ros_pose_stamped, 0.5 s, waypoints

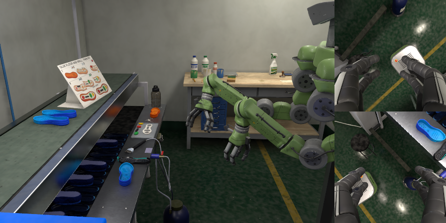R 582 -129 281, 20 41 -89, 85 -52 -5, 104, tips 18 -60 147, 18 60 147, -18 60 147, -18 -60 147. L 380 81 229, 10 -11 -99, -63 -78 2, 45, tips 18 31 147, 18 -30 147, -18 -30 147, -18 30 147. Base. Camera 390 1292 869, 23 -91 -33, -97 -24 -1
right_pose: {position: {x: 0.5821, y: -0.1287, z: 0.2814}, orientation: {x: -0.850, y: -0.471, z: -0.195, w: 0.135}}
right_gripper: {position: 0.1040}
right_thumb: {thumb_x: 0.0184, thumb_y: -0.0603, thumb_z: 0.1468}
right_index: {index_x: 0.0184, index_y: 0.0597, index_z: 0.1470}
right_middle: {middle_x: -0.0184, middle_y: 0.0597, middle_z: 0.1470}
right_ring: {ring_x: -0.0184, ring_y: -0.0597, ring_z: 0.1470}
left_pose: {position: {x: 0.3795, y: 0.0812, z: 0.2288}, orientation: {x: 0.940, y: -0.333, z: 0.066, w: 0.033}}
left_gripper: {position: 0.0449}
left_thumb: {thumb_x: 0.0184, thumb_y: 0.0307, thumb_z: 0.1465}
left_index: {index_x: 0.0184, index_y: -0.0303, index_z: 0.1466}
left_middle: {middle_x: -0.0184, middle_y: -0.0303, middle_z: 0.1466}
left_ring: {ring_x: -0.0184, ring_y: 0.0303, ring_z: 0.1466}
base: {forward: 0.0000, left: 0.0000, turn_left: 0.000}

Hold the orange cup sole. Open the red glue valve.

right_pose: {position: {x: 0.6001, y: -0.1223, z: 0.2956}, orientation: {x: -0.824, y: -0.504, z: -0.221, w: 0.135}}
right_gripper: {position: 0.1045}
right_thumb: {thumb_x: 0.0184, thumb_y: -0.0610, thumb_z: 0.1469}
right_index: {index_x: 0.0184, index_y: 0.0600, index_z: 0.1470}
right_middle: {middle_x: -0.0184, middle_y: 0.0600, middle_z: 0.1470}
right_ring: {ring_x: -0.0184, ring_y: -0.0600, ring_z: 0.1470}
left_pose: {position: {x: 0.3797, y: 0.0813, z: 0.2287}, orientation: {x: 0.940, y: -0.333, z: 0.066, w: 0.033}}
left_gripper: {position: 0.0446}
left_thumb: {thumb_x: 0.0184, thumb_y: 0.0309, thumb_z: 0.1468}
left_index: {index_x: 0.0184, index_y: -0.0301, index_z: 0.1470}
left_middle: {middle_x: -0.0184, middle_y: -0.0301, middle_z: 0.1470}
left_ring: {ring_x: -0.0184, ring_y: 0.0301, ring_z: 0.1470}
base: {forward: 0.0001, left: -0.0003, turn_left: 0.000}
